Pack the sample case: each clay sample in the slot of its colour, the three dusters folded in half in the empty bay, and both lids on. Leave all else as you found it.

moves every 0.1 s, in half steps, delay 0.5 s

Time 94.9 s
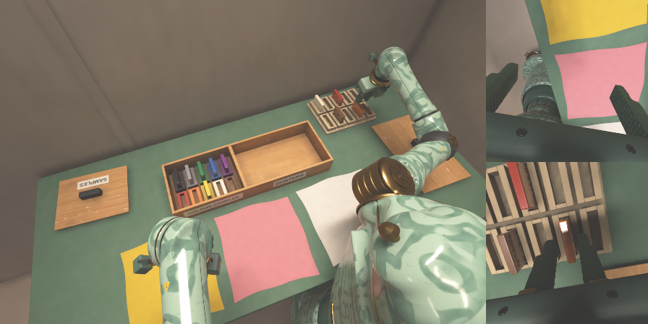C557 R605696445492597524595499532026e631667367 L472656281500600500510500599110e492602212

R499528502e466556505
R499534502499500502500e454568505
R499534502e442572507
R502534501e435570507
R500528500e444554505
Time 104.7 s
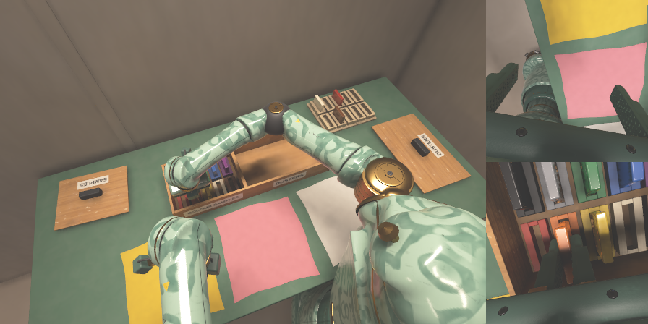C557 R450703354492597523595500532012e516645380 L472656281500600500510500599110e492602212

R502514501
R501514498
R501512498
R501510498
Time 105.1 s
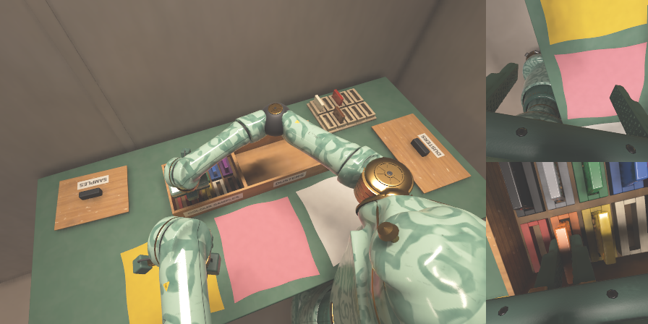C557 R450704354492597523595500532012e515646379 L471656281500600500510500599110e492602212

R501508498
R501504498
hold
hold
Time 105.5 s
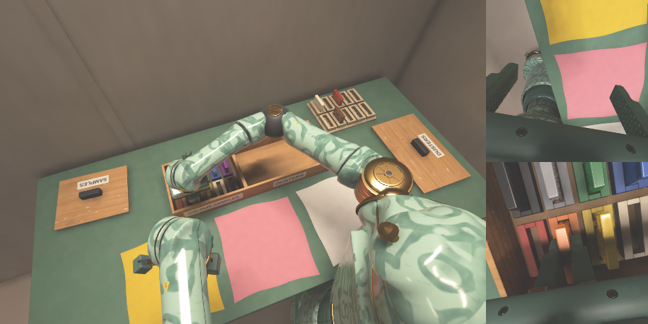C557 R450707354492597523595500532012e515647379 L471656282500600500511500599110e492602212

R501498498500500500507
hold
hold
hold
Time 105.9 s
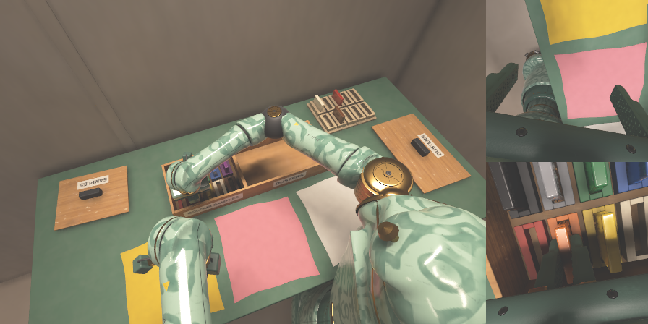C557 R450709354492597523595500532012e515648379 L471656282500600500510500599110e492602212

hold
hold
R502486501
R502472501
R502454501
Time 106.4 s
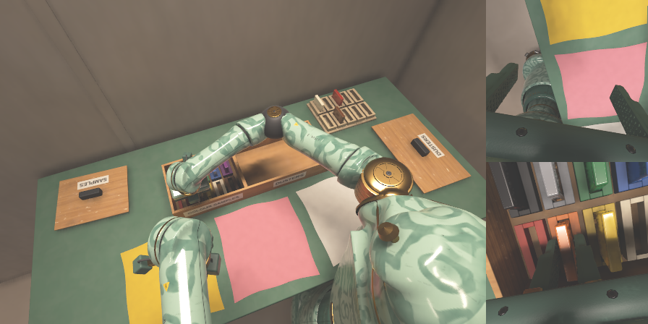C557 R450709354492597523595500532019e515648379 L472656281500600500510500599110e492602212

R502440501
R511428506
R524426515
R548448536
R571478555
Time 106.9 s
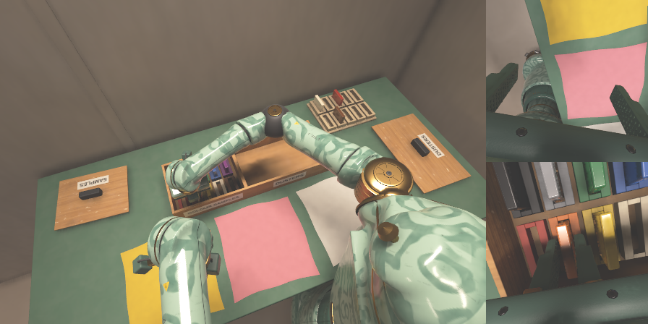C557 R450706354492597523595500532019e516647379 L471656281500600500510500599110e492602212

R585496566
R588500566500500500507
R587500564
R587500564
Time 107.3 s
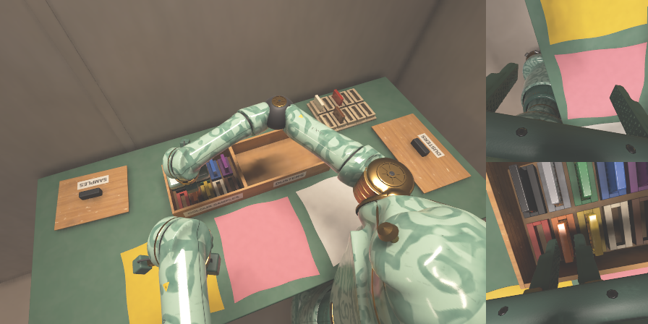C557 R452692356492597523595500532019e518640382 L471656281500600500510500599110e492602212

R588500566
R588500566
R588500566
R588500566
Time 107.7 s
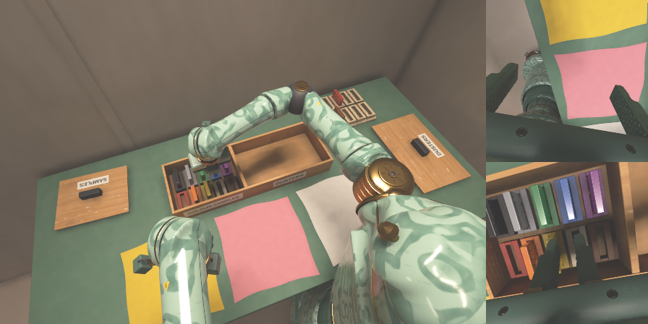C557 R468689369491597523595501532023e534639393 L472656282500600500511500599110e492602212

R588502566
R588502566
R588500566
R587498564
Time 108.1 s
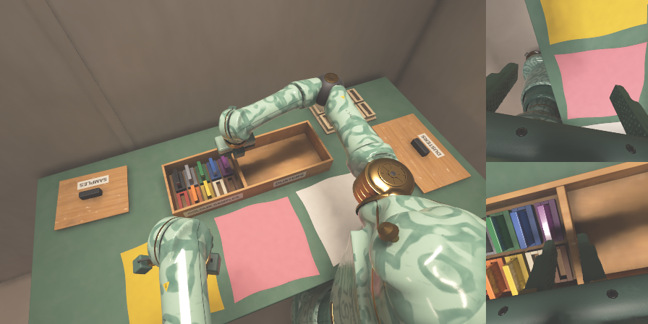C557 R486689382491597524595501532026e556640401 L472656282500600500510500599110e492602212

R587500564
R587500564e589514471
R585500563e575518469
R585500563e567518467
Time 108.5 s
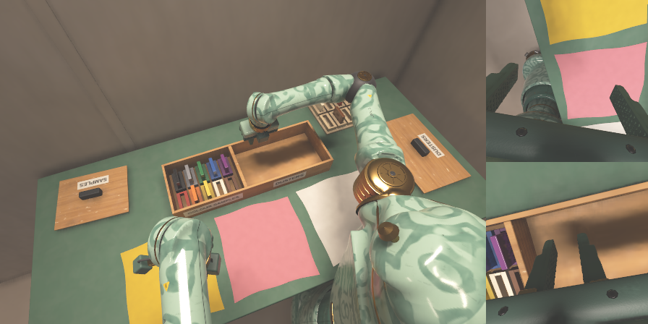C557 R504690396491597524595501532026e579641402 L472656282500600500510500599110e492602212

R587500564500500497500e563520465
R587498564e552520467
R585500566e547522467
R584500565e540522470
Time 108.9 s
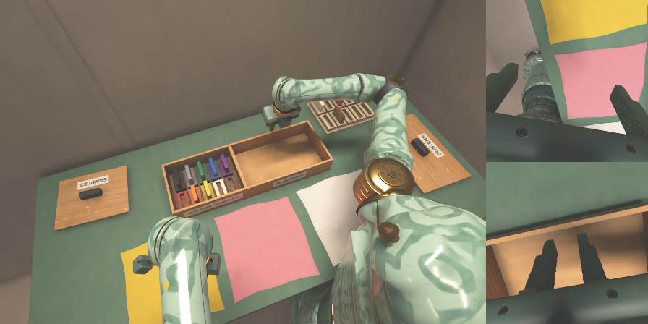C557 R522689410491597524595501532026e599643397 L472656281500600500510500599110e492602212

R585500563e532518474
R587498564e524520478
R587500564e520520480
R584500565e510522487
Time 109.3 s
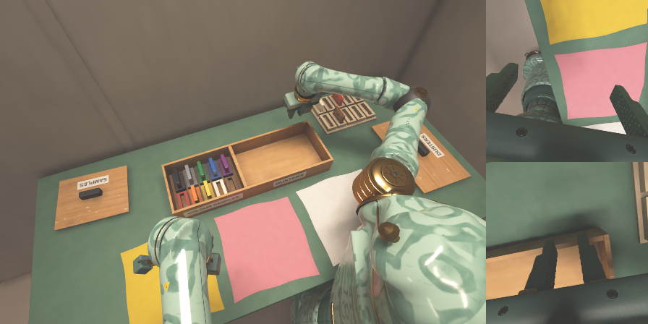C557 R540689424492597523594500533026e613647390 L472656281500600500510500599110e492602212

R584498565
R582498564
R579498559
R569502551e490512507
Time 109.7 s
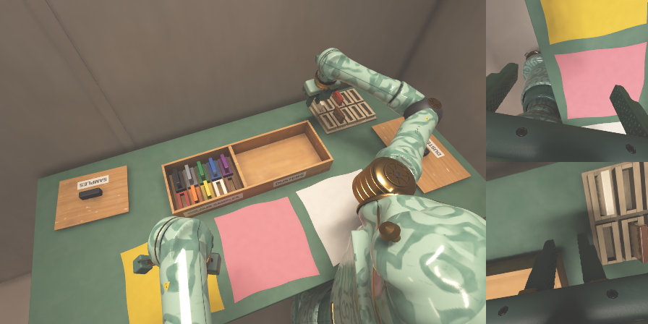C557 R558689438492597523595500533026e620652384 L472656281500600500510500599110e492602212

R550516540
R530528527
R513530512
R503522502
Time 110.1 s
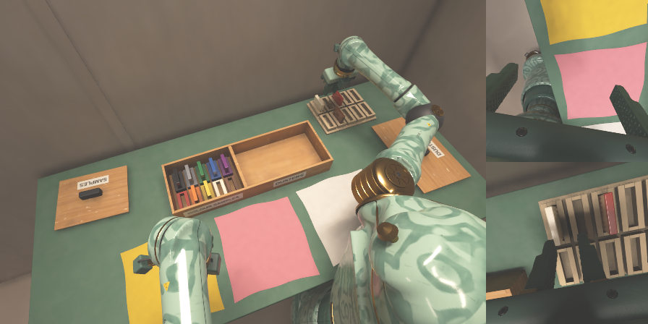C557 R576690452491597523594501533026e622655383 L472656282500600500511500599110e492602212

R500510500500500500500
R500502500
hold
hold
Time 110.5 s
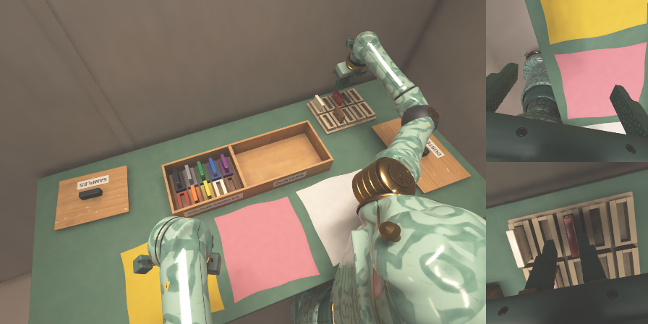C557 R587693461491597524595500533026e620658383 L472656282500600500510500599110e492602212

hold
hold
hold
R499500502
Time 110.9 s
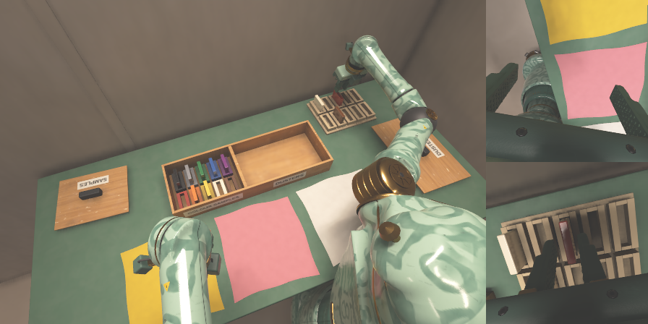C557 R588696461492597523595500533026e620659383 L472656281500600500510500599110e492602212

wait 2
R501498498
R501500498
R500508497
R500518497
R501526498
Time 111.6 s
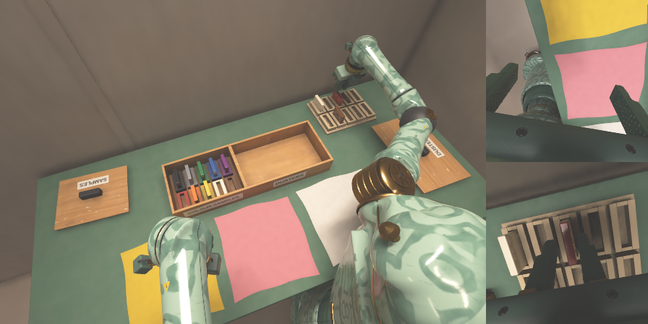C557 R588696462492597524595500533026e619659383 L472656282500600500511500599110e492602212

R501532498e496524495
R501534498
R501534498
R501526498
R501518498
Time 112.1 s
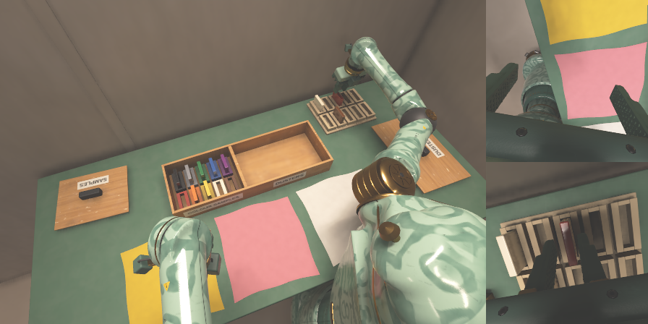C557 R587698461492597524595500533026e620660383 L472656281500600500510500599110e492602212

R501508498
hold
R500500500
hold
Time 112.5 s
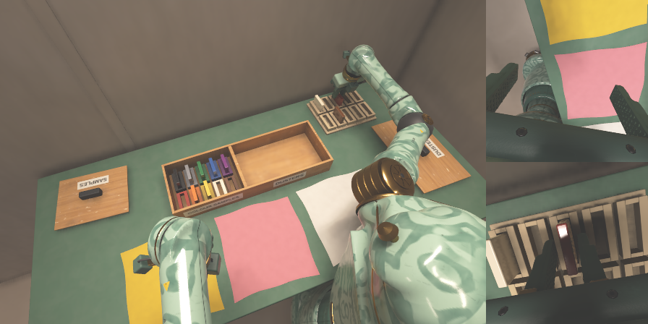C557 R588705461492597523595500533026e619664382 L472656282500600500511500599110e492602212

R500498500500500500497
hold
R501498498500500500497
hold
R500500500500500500497
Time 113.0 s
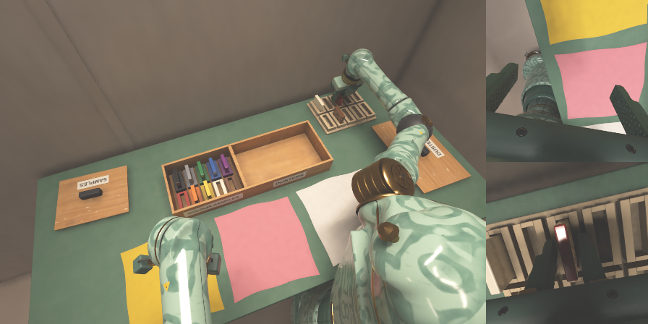C557 R588708461492597524595500533026e619665382 L472656281500600500510500599110e492602212

hold
R500500500500500500497
hold
R501498498500500500497
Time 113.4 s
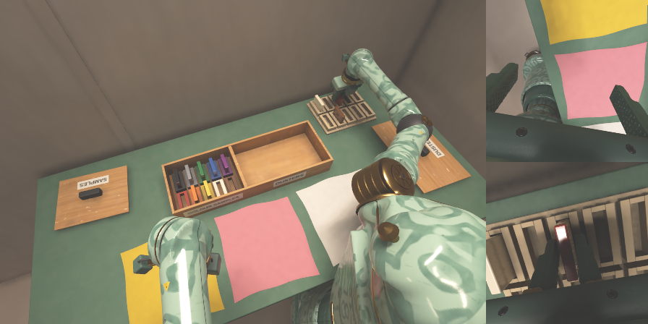C557 R588708461492597524595500533020e619665382 L472656281500600500510500599110e492602212

hold
R500498500500500500497
hold
hold
